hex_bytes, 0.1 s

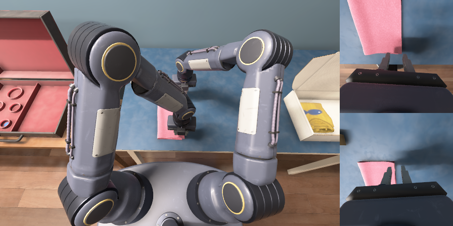R 66 676 514, 0 100 9, 100 0 5, 26. L 50 675 282, 3 100 0, 100 -3 -8, 35. Base. Head 0 60. Camera 736, 0 87 49, 100 0 0

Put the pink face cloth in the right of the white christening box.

7FE81F7DD8278007769A58087AC7D77E580987E9A5800800800800800
